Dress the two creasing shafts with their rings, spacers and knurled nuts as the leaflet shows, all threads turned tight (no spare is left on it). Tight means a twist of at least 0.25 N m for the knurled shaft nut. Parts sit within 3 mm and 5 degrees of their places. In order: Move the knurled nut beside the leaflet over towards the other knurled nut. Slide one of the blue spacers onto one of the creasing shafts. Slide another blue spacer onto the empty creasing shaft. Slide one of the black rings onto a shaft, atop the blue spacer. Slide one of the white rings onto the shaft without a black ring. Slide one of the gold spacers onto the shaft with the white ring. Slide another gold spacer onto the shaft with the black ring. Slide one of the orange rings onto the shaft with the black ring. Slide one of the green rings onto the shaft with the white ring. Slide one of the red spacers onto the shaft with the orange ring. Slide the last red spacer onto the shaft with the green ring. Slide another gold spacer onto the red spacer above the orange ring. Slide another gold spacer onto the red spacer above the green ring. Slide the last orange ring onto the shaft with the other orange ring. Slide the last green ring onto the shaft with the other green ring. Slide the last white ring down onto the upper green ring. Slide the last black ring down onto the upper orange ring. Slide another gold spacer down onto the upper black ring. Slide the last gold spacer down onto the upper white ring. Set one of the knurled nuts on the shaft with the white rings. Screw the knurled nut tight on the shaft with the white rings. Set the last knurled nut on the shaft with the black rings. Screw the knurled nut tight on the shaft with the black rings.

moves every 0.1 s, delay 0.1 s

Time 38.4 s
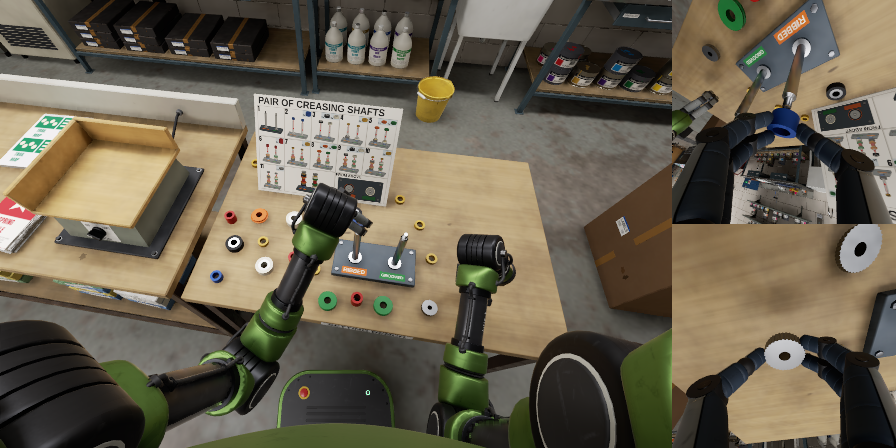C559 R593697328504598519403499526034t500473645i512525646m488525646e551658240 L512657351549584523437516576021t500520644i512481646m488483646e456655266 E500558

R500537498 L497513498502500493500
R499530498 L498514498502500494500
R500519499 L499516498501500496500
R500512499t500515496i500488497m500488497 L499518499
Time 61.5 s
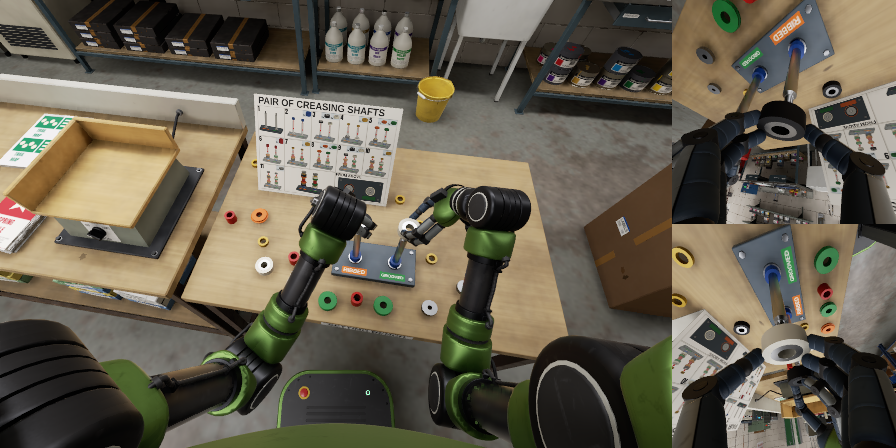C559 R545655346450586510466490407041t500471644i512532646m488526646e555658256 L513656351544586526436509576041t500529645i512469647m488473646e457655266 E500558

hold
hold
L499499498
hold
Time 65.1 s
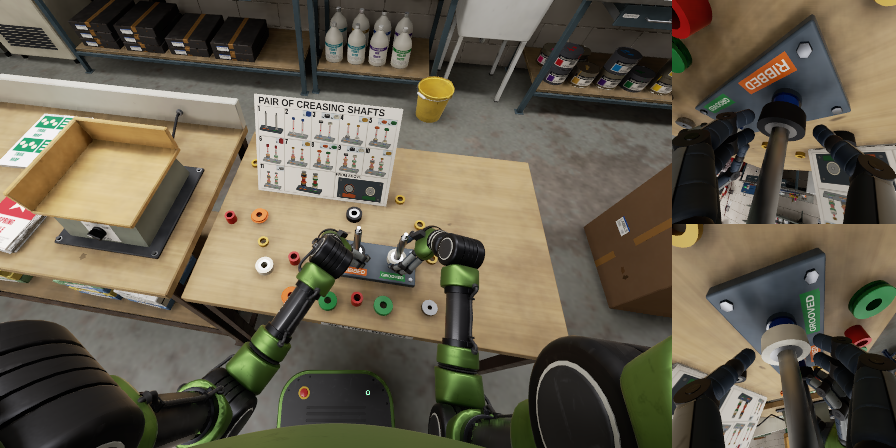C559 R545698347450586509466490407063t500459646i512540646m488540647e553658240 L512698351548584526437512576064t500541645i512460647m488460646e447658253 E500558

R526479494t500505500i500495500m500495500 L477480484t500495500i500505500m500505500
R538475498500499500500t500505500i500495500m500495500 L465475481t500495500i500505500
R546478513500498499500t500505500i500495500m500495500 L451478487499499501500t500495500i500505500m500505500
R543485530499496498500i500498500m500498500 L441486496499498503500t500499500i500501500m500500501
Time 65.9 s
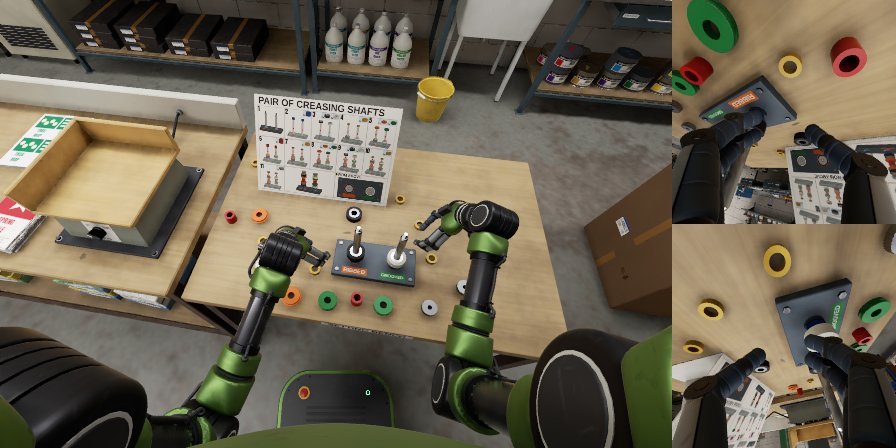C559 R560688361451587505472489405043t500471645i512531646m488530647e557657258 L482689348544586526435511575047t500532645i512468646m488468646e440658241 E500558

R448488543500495497500 L433497509500497505500
R446489540500496497500 L433497510499497505500t500502501i500499501
R445489540500496497500 L433497511499497505500i500499500
R445490540500496498500 L433497511499497505500
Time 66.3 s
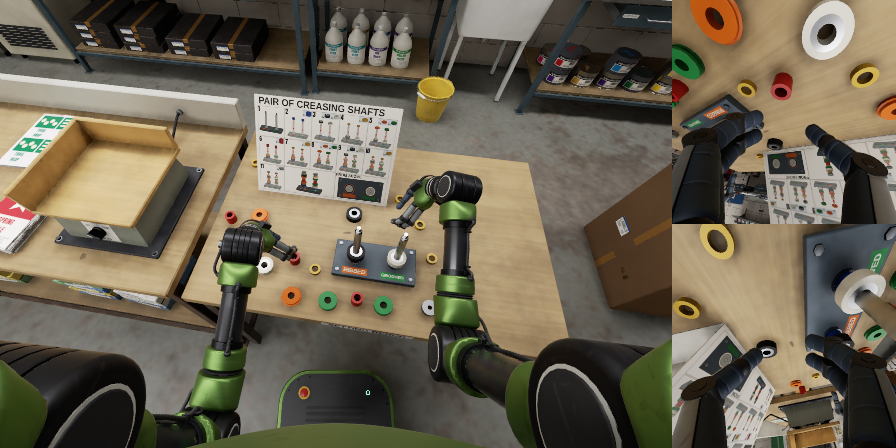C559 R544685376454589501477489403046t500468645i512531646m488531647e557654274 L459688352539588527432508573047t500533645i512469647m488469646e443658240 E500558

R446490539500496498500 L433498510
R450491536500496498500 L433497510500498504500
R460492528500497499500 L433497510500497505500
R472494519500498499500 L433496510500497505500
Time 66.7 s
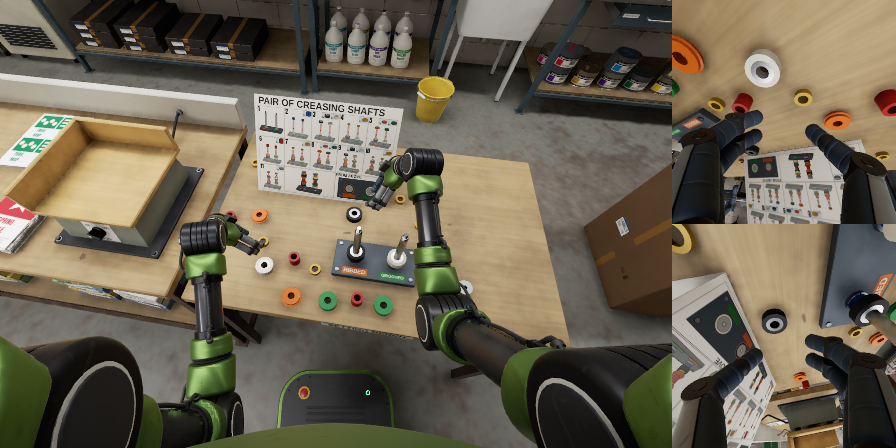C559 R526682390457590498482489402046t500468645i512531646m488531647e552649287 L436688355535590527430506571047t500533646i512469646m488469646e444658244 E500558

R485496509 L434497510499497505500
R494497503 L434497510499497505500
L436497510499497505500
L440497509
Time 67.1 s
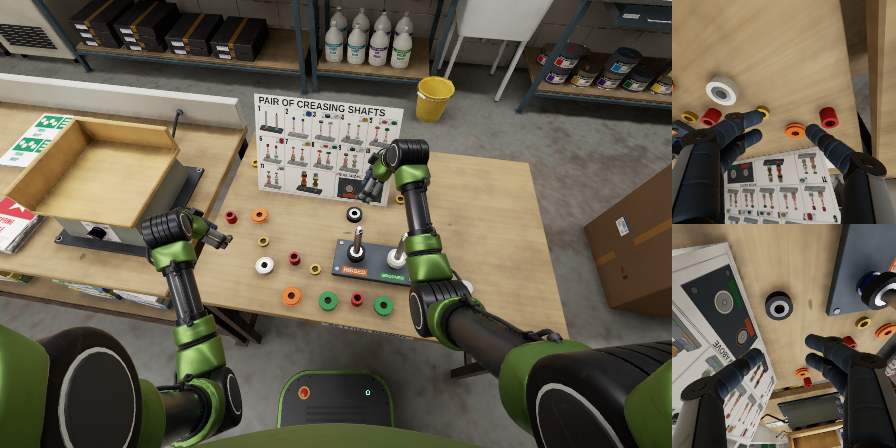C559 R520681393457590497483489402046t500468645i512531646m488531647e550646293 L413687359529592527427503568047t500533646i512469646m488469646e442658253 E500558

L452497507500498503500
L466498505500499503500
L483499502
L493499500
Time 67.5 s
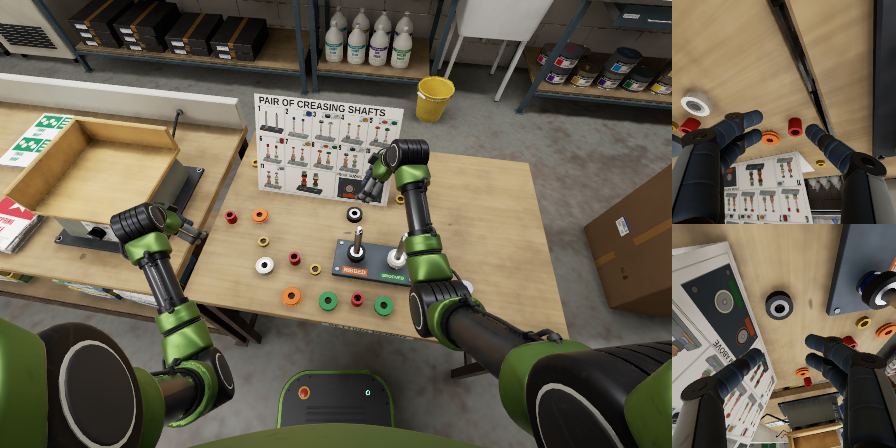C559 R520680393457590497483489402046t500468645i512531646m488531647e550646293 L397686362526593527426501567047t500533646i512469646m488469646e437657261 E500558

hold
hold
hold
hold
hold
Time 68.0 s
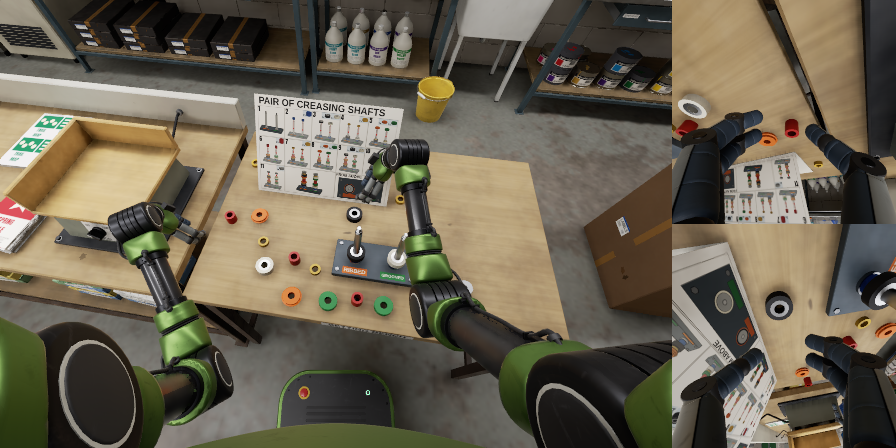C559 R520680393457590497483489402046t500468645i512531646m488531647e550646293 L396686362525593527426500567047t500533646i512469646m488469646e436657262 E500558

L502499499
R502499500
hold
L501499500
hold
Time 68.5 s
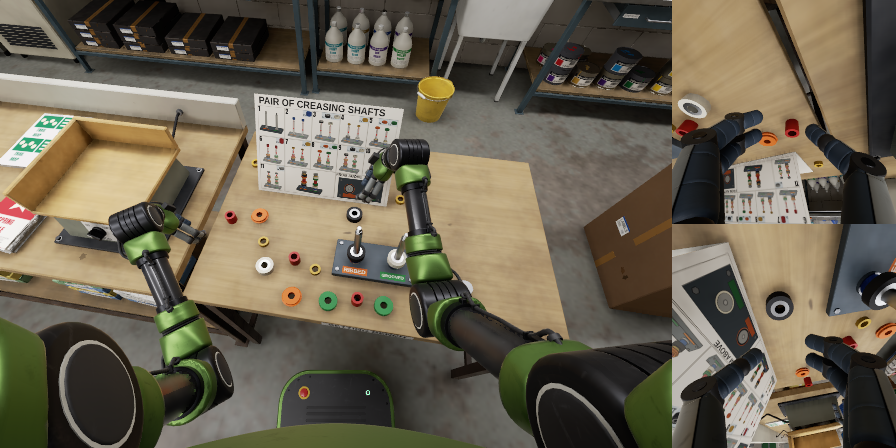C559 R521680394457590497483489402046t500468645i512531646m488531647e550646293 L396686362525593527426500567047t500533646i512469646m488469646e436657262 E500558

hold
hold
B501503496
B505510485
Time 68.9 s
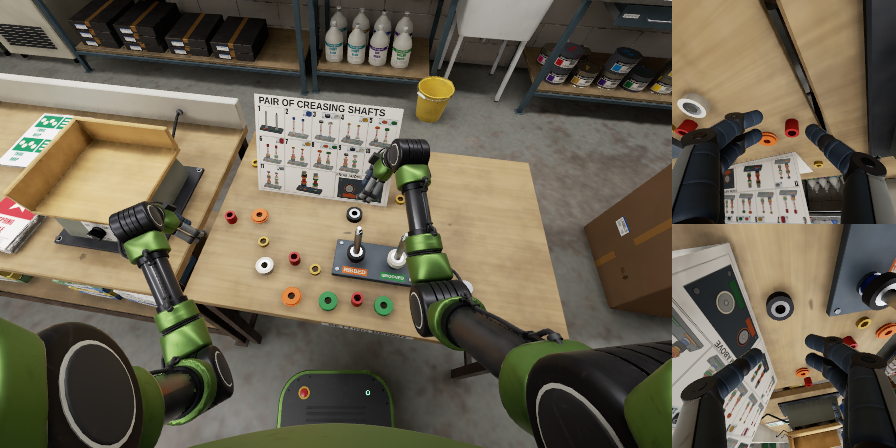C559 R521680394457590497483489402046t500468645i512531646m488531647e550646293 L396686363525593527426500567047t500533646i512469646m488469646e436657262 E500558

L500499499 B510521468
R498500500 B516532452
B520540440
B523546432
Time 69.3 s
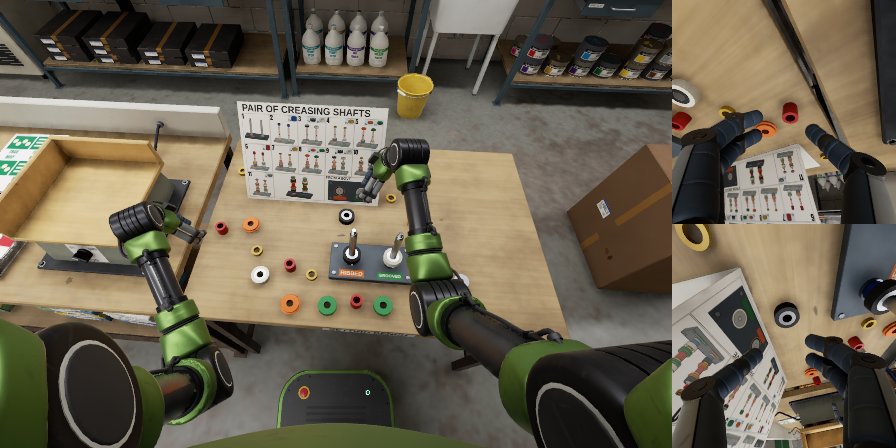C559 R520680394457590498483489402046t500468645i512531646m488531647e549646295 L395686363525593528426500567047t500533646i512469646m488469646e436657261 E500558

B524548428
B524547429
B522542435
B519536445
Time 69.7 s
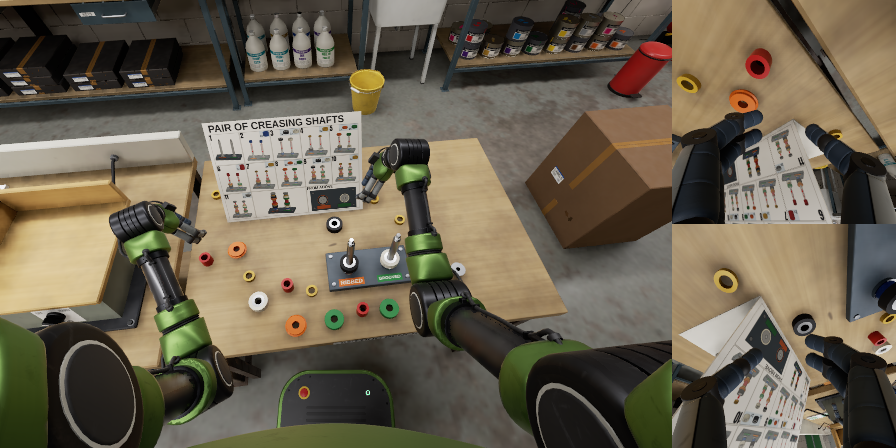C559 R521680394458591497483489402046t500468645i512531646m488531647e552646294 L397687363525593527426501567047t500533646i512469646m488469646e438657260 E500558

B514527458
B508516475
hold
hold
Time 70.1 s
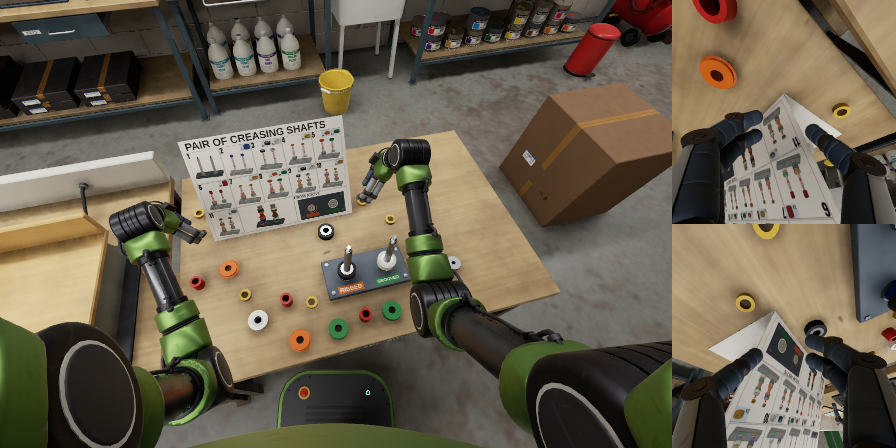C559 R522681393457590497483489402046t500468645i512531646m488531647e551646292 L397687362525593527426501567047t500533646i512469646m488469646e438657261 E500558

hold
hold
hold
hold
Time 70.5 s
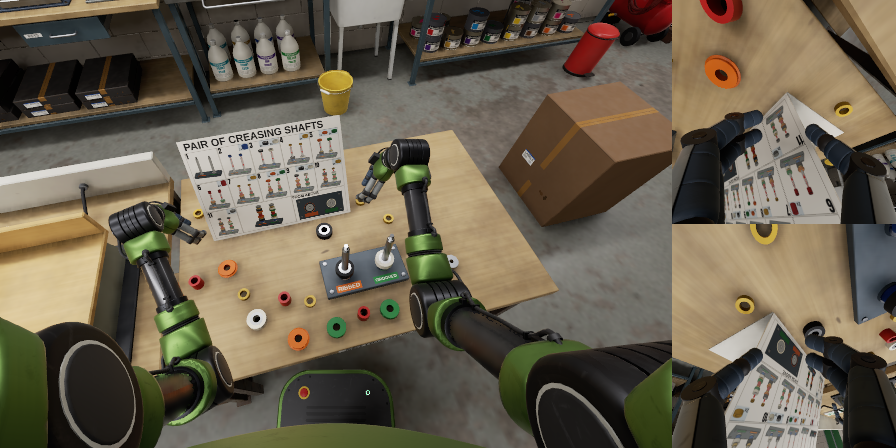C559 R520680394457590498483489402046t500468645i512531646m488531647e549646294 L396686363525593528426500567047t500533646i512469646m488469646e435657263 E500558

hold
hold
hold
hold
